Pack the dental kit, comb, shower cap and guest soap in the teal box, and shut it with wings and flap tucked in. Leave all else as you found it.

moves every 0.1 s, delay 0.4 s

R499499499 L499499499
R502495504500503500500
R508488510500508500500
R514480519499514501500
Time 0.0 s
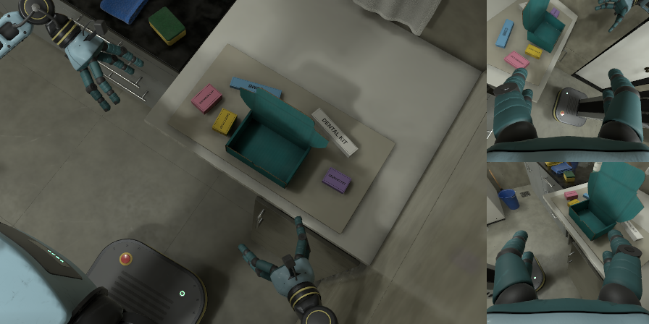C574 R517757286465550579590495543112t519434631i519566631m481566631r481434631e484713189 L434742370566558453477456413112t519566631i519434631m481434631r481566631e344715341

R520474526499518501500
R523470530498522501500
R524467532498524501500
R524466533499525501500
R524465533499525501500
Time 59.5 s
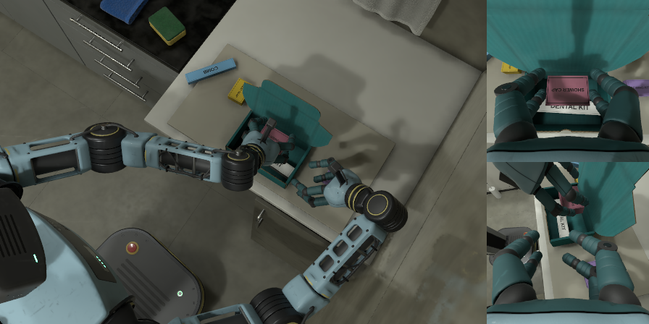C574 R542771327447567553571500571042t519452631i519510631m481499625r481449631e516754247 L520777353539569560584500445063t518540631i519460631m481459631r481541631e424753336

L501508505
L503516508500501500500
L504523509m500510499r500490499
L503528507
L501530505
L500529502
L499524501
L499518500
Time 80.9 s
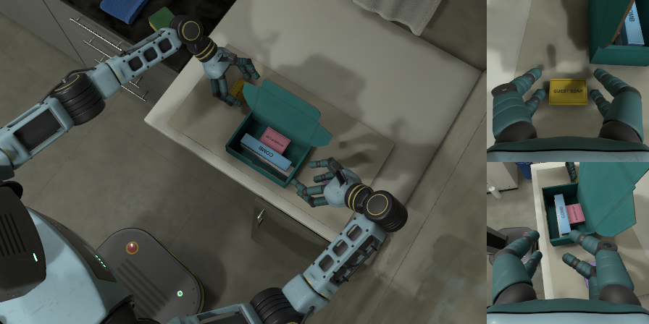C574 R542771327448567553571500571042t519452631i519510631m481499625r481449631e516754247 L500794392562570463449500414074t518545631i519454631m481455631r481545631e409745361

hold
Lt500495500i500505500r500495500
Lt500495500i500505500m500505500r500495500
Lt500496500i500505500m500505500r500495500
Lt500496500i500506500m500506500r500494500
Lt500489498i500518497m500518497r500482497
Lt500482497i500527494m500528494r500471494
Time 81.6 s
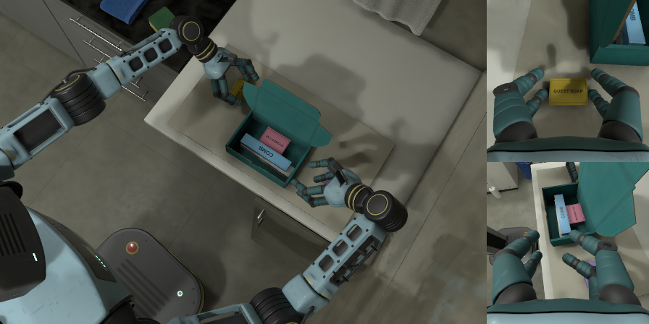C574 R542771327447567553571500571042t519452631i519510631m481499625r481449631e516754247 L500794392561570463449500414064t518540631i519459631m481459631r481540631e409745361

Lt500503500i500497500m500501500r500499500
Lm500501500
L498494498
L498485499m500503500r500498500
L494475501
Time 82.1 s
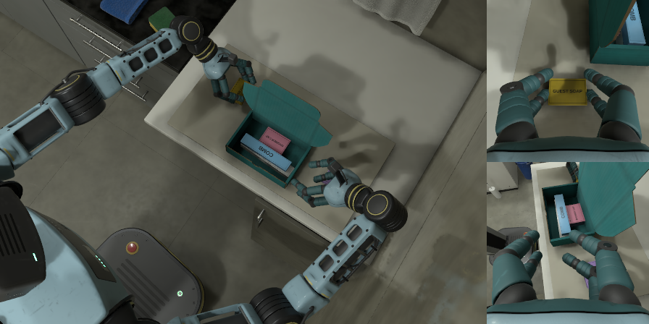C574 R542771327447567553571500571042t519452631i519510631m481499625r481449631e516754247 L500794392561570463449500414028t518524629i519480628m481463631r481536631e409745361

L486468505r500497500
L482464507500497499500m500504500
L483461507500492499500r500496500
L486463500500486500500e463510517
L490469489500481500500m500504500r500495500e460513515
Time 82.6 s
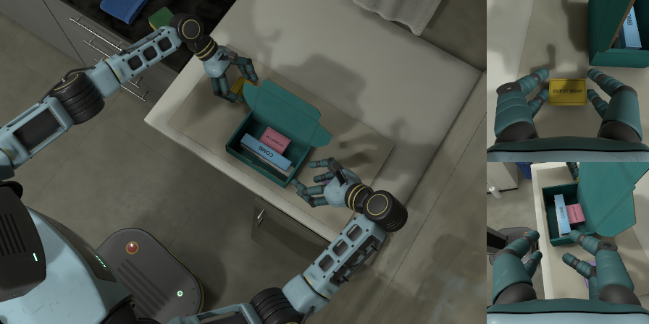C574 R542771327447567553571500571042t519452631i519510631m481499625r481449631e516754247 L499790392561570463449500414055t518536631i519465631m481462631r481538631e406746364

L488479478500478500500m500505499
L483488469500477499500
L478494464499477499500
L476497461499476499500r500494499
L478499461499476499500m500506500
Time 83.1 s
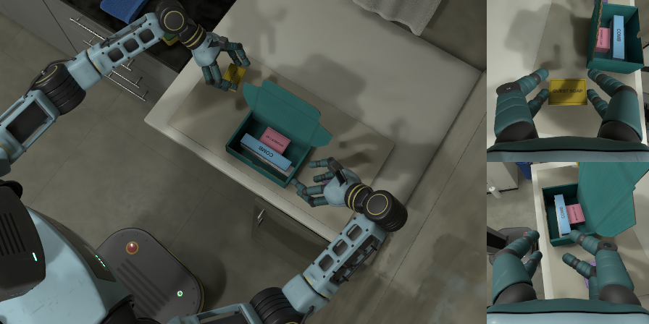C574 R542771327447567553571500571042t519452631i519510631m481499625r481449631e516754247 L495776393566570474463500407055t518536631i519465631m481462631r481537631e390751370

L482500461499476499500
L489500464499476499500
L498500467499476500500r500494499
L508500470499476500500m500507500
L518500473500475499500r500493500
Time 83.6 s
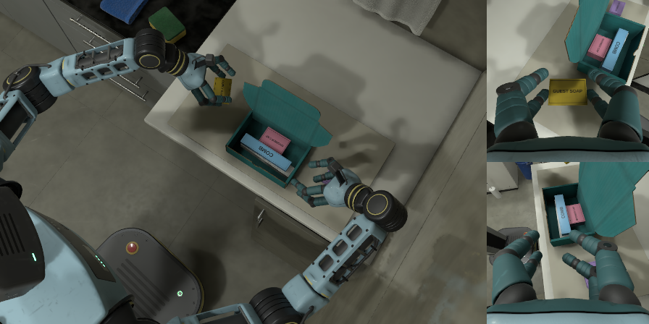C574 R541771327447567553571500571042t519452631i519510631m481499625r481449631e516754247 L487775381571570497495501400055t518536631i519465631m481463631r481537631e373757372

L527501475500475499500
L532500477500475499500e552504482
L535501478500475499500m500508499e556501478
L537501478500475500500r500492499e558497474
L537501478500475500500e559494469
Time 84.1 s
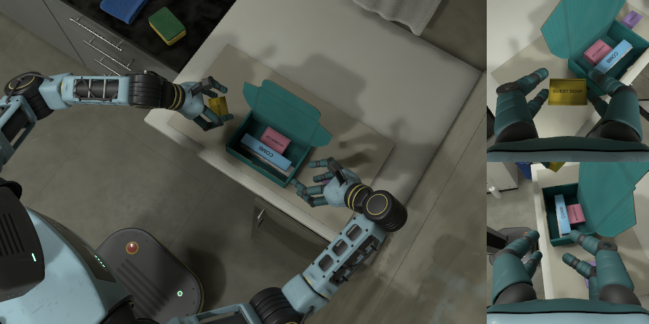C574 R541771327448567553571500571042t519452631i519510631m481499625r481449631e516754247 L488775369569570520527500404055t518536631i519465631m481463631r481537631e381762368

L538501478500475500500m500508499e559490465
L537501478501475500500
L538501478501475499500m500509499
L535501479501477499500r500491499
L530501482500480500500
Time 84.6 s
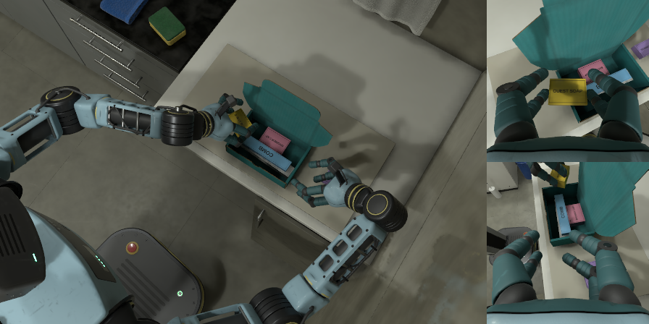C574 R542771327448567553571500571042t519452631i519510631m481499625r481449631e516754247 L503776361558570541558500418055t518536631i519465631m481463631r481537631e403761358

L521500487500485500500
L511500492
L504500496r500490499
Lm500510499
hold
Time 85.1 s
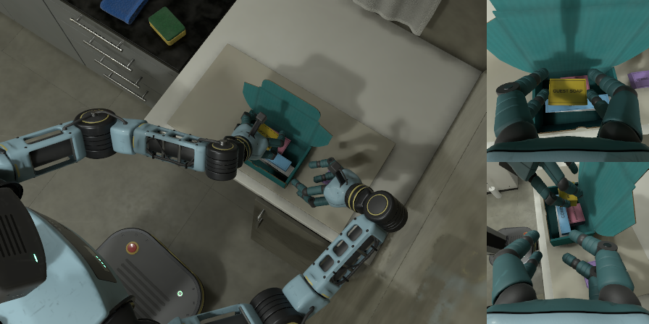C574 R542771327448567553571500571042t519452631i519510631m481499625r481449631e516754247 L517777354543570558580500441055t518536631i519465631m481463631r481537631e422754341

hold
hold
Lr500489499
hold
L498500501m500511499
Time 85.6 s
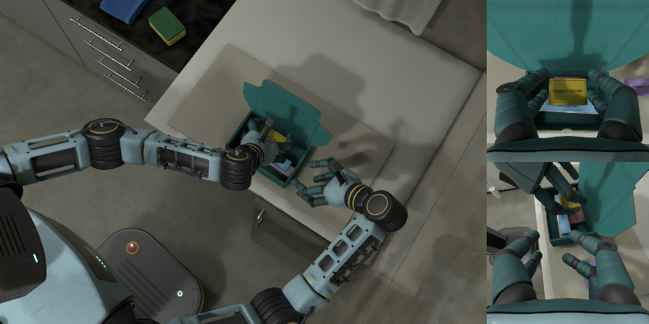C574 R542771327447567553571500571042t519452631i519510631m481499625r481449631e516754247 L519777353540570560583500445055t518536631i519465631m481463631r481537631e424753338

hold
Lr500489499
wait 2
L501505505r500488499
L504511510500501500500m500512498
L505519511
L504524509
L502524505
L500519502
L499512500r500487498
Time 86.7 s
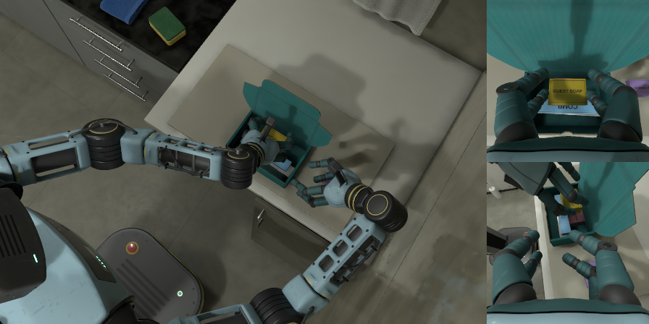C574 R542771327448567553571500571042t519452631i519510631m481499625r481449631e516754247 L520780355540570560583500445055t518536631i519465631m481463631r481537631e424753338

hold
hold
L498500500
Lm500513498
Lm500513498
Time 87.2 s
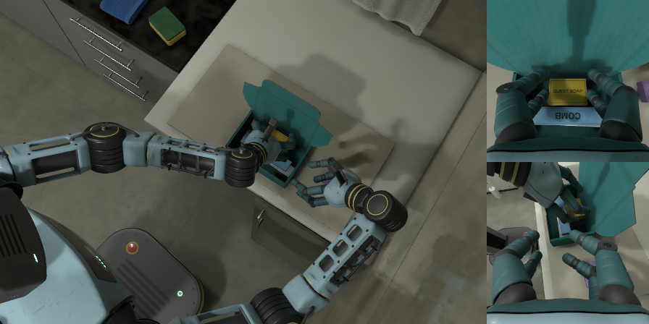C574 R542771327447567553571500571042t519452631i519510631m481499625r481449631e516754247 L521787356540570560583500444055t518536631i519465631m481463631r481537631e424755337

Rt500506500i500517501m500519506r500509500 Lt500506501i500493501m500507500r500493500
Rt500505500i500534500m500545507r500508500 Lt500507500i500492500m500504500r500496500
Rt500504500i500530499m500541505 Lt500506500i500493500m500503500r500497500
Lm500502501r500498500
Lm500501500r500499500
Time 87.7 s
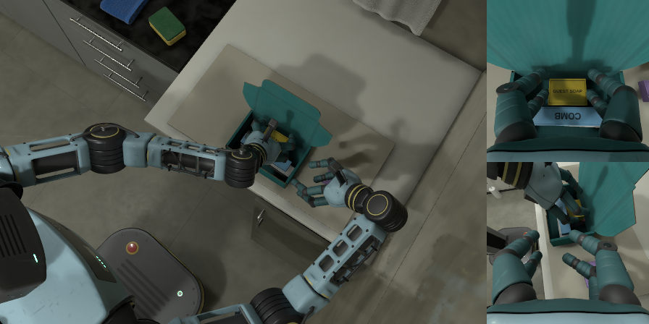C574 R542771327447567553571500571047t519455631i519518632m481507628r481453632e516754247 L521788356540570559583500444062t518539631i519461631m481463631r481537631e423755337

Lm500501500r500501500
Lm500499500
Lr500502500
R498497499500501500500 L498498499m500498500r500502500
R499489499501506502500 L497490497m500496500r500504500
